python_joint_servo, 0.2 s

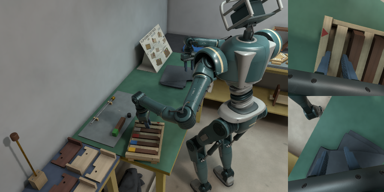R joints 67 10 -71 83 -104 103 -102, 428 8 141, -19 3 -98, 14 99 0, 40. L joints -56 49 48 108 -106 95 -143, 153 518 55, -16 -19 -97, -77 64 0, 29. Torso joints 421. Base. Camera -663 980 989, 70 -38 -60, -50 -87 -3
right.servo_j([1.162, 0.176, -1.247, 1.457, -1.818, 1.796, -1.784])
right.gripper.move(0.040)
left.servo_j([-0.972, 0.861, 0.837, 1.890, -1.857, 1.663, -2.490])
left.gripper.move(0.029)
torso.move(0.421)
base.move(0.000, 0.000, 0.000)

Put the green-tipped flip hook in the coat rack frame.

left.servo_j([-0.978, 0.860, 0.855, 1.900, -1.852, 1.674, -2.486])
left.gripper.move(0.039)
